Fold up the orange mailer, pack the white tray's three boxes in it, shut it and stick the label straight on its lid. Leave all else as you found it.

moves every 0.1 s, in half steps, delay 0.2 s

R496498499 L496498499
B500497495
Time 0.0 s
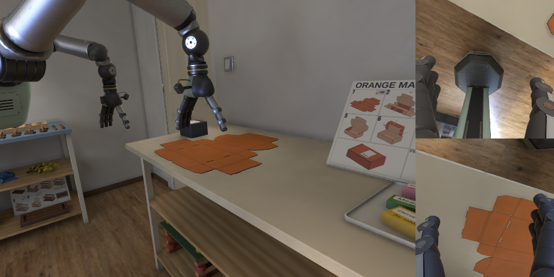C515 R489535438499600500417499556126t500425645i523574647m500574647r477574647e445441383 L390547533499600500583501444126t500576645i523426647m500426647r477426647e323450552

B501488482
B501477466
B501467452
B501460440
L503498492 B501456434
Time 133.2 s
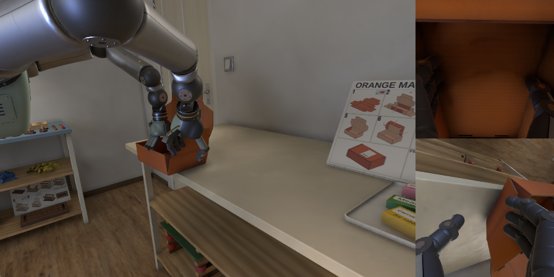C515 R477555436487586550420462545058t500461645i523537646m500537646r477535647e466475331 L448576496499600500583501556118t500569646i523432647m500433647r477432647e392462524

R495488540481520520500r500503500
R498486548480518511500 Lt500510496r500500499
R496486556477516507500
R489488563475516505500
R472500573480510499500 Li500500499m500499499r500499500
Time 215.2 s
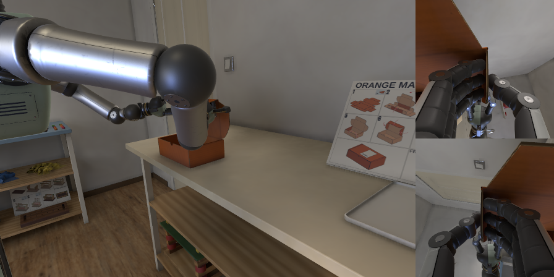C515 R494524488515485598517598512000t500488646i523507645m500506647r477505645e487499353 L468526525598485483483402488000t500511645i523492646m500493647r477495645e335500555

R498492498488500516500t500499499i500503500m500503500r500503500 L498492500488500516500t500501499i500497500m500497500r500497500e493470505
R498492498488498516500t500496499i500507501m500508500r500507501 L496492499488502516500t500505499i500493500m500492500r500493501e491470505
R499490494488498516500t500492499i500511501m500512500r500512502 L494490499488502516500t500510499i500490500m500489500r500488501
R497486475485500518500t500488498i500513501m500514500r500515502 L478486501487500518500t500514499i500487501m500487501r500486502
R494482457485500518500t500488498 L457482506487500520500t500514499i500491501m500490500r500489501
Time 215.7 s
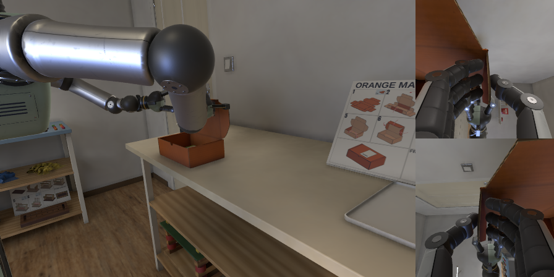C515 R494523487516501599499600499013t500482646i523513646m500512647r477511645e486491347 L467524525599501484501400501012t500517645i523486646m500487646r477488645e329492556

R494480455487500518500t500491498 L454482510487500520500t500508500m500494500
R501482464485500520500t500494499e485468464 L466482512485500520500t500501500
R512484473483500524500t500500501e489464474 L479484517483502524500
R517484478480500526500t500504501 L485486522482502528500t500497500
R519484482480500528500t500505501 L489486525482500528500
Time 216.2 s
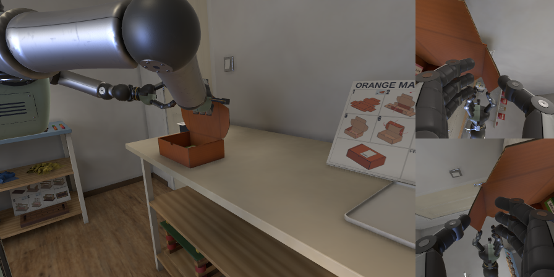C515 R493519478515516598482597487035t500470644i523523647m500522647r477522647e482484336 L458520528597516483518403513033t500527644i523477647m500477647r477478646e318485555

R518484484480500528500 L491484523482500528500
R518486486480500526500 L491486521482500526500
R518486488481500524500 L493486521483500524500
R518486488483500522500 L495488520485500524500
R518488488483500522500 L495488520485500524500
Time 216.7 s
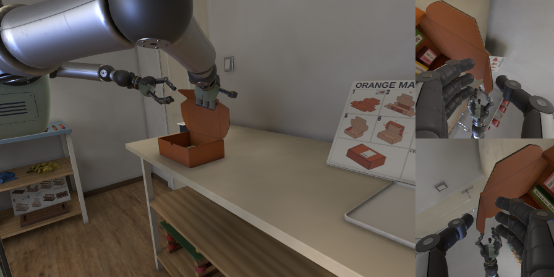C515 R499516473507539592456584468031t500475645i523523647m500523647r477523647e480476333 L455517535590538478544416531030t500525644i523477647m500477647r477477646e315477555

R516488488483500524500 L496488518484500526500
R515488490483500524500 L495488520482500526500
R517490492481500524500 L497490520483498524500
R517492494481500524500e512470532 L498494518485498524500
R519496496483502522500 L502496518485500524500e542472502
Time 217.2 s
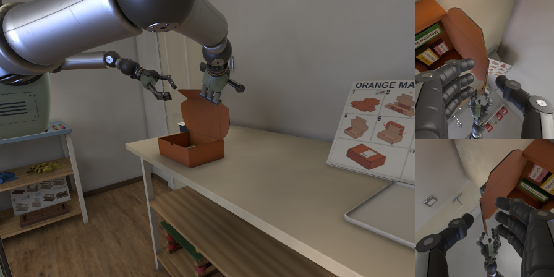C515 R504514470498553585441568457030t500475645i523523647m500523647r477523647e481471335 L454515540580553472560432543030t500525644i523477647m500477647r477477646e319473555

R519500496483502522500 L504498519485500524500
R518502498483500524500 L506502517485500524500
R518504500483500524500 L506506515483500524500
R518506504483500522500 L510508515483500524500
R517510506481500522500 L510508515485500524500
